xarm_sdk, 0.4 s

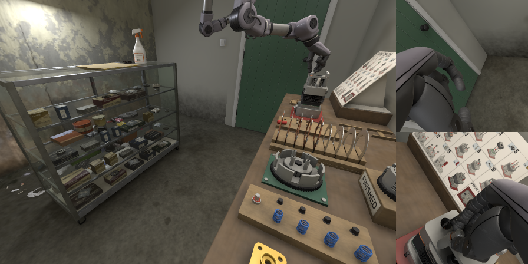R 402 -321 1035, -1 1 -100, 94 -35 -1, 6, tips 14 36 124, 21 58 125, 5 54 124, -12 42 56, -28 40 51. L 430 315 1196, 0 0 -100, -100 0 0, 13, tips 15 -27 109, 23 -66 110, 5 -43 74, -11 -40 66, -27 -37 59. Base. Camera -475 -995 1143, 30 84 -46, 94 -33 1
right.set_servo_cartesian([402.1, -321.1, 1034.9, -179.3, -0.4, 69.7])
right.set_gripper_position(49)
right.move_thumb(13.6, 35.7, 124.0)
right.move_index(21.4, 58.0, 125.3)
right.move_middle(5.0, 54.5, 124.2)
right.move_ring(-11.7, 42.0, 56.3)
right.move_little(-27.6, 39.5, 51.4)
left.set_servo_cartesian([430.3, 315.4, 1196.3, 179.8, -0.1, -89.8])
left.set_gripper_position(115)
left.move_thumb(15.3, -26.8, 108.6)
left.move_index(22.7, -66.4, 109.7)
left.move_middle(5.0, -43.1, 73.8)
left.move_ring(-11.3, -40.0, 65.7)
left.move_little(-27.0, -37.5, 59.3)
base.move(0.0, 0.0, 0.0)

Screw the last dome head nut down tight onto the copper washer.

right.set_servo_cartesian([404.3, -319.9, 1034.7, -180.0, 0.0, 31.0])
right.set_gripper_position(0)
right.move_thumb(17.5, 55.4, 116.9)
right.move_index(20.4, 46.9, 121.6)
right.move_middle(5.0, 47.8, 121.1)
right.move_ring(-11.6, 42.7, 55.7)
right.move_little(-27.4, 39.6, 51.3)
left.set_servo_cartesian([430.5, 315.3, 1196.4, 179.9, -0.1, -89.8])
left.set_gripper_position(117)
left.move_thumb(15.5, -27.2, 108.1)
left.move_index(22.9, -66.4, 109.7)
left.move_middle(5.0, -43.3, 73.6)
left.move_ring(-11.5, -40.1, 65.4)
left.move_little(-27.1, -37.8, 58.9)
